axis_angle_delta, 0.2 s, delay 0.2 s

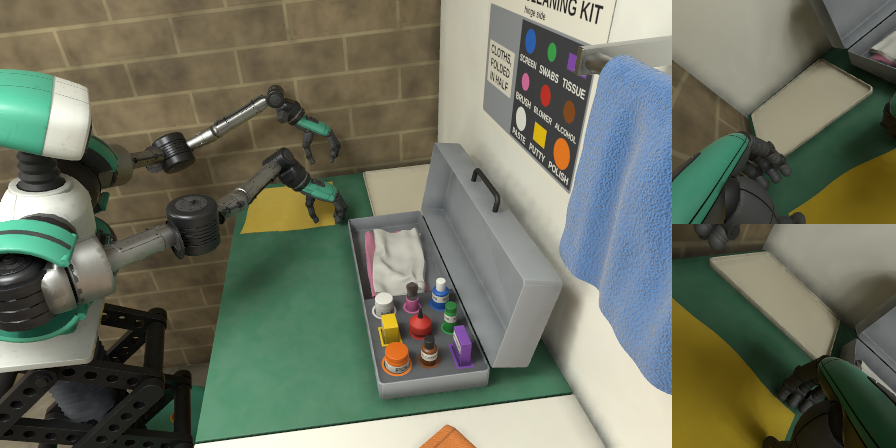R 634 195 17, -1 2 -100, 100 -6 -1, 40, tips 15 19 124, 21 74 126, 4 74 125, -12 74 122, -27 77 109. L 675 358 112, 0 -2 -100, -98 22 -1, 40, tips 15 -19 124, 21 -74 125, 4 -74 125, -13 -74 121, -27 -77 109. Base. Camera 432 -885 707, 17 82 -55, 96 -27 -10

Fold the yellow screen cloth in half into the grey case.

right position: -0.1 -0.1 -0.7; gripper: 4.0; thumb: 0.0 -0.1 0.0; index: 0.0 0.0 0.0; middle: 0.1 -0.1 0.0; ring: 0.0 0.0 -0.1; little: 0.0 0.0 0.0
left position: 0.0 0.0 0.0; gripper: 4.0; thumb: 0.0 0.0 0.0; index: 0.0 -0.1 0.0; ring: 0.0 0.0 0.0; little: 0.0 0.0 0.0
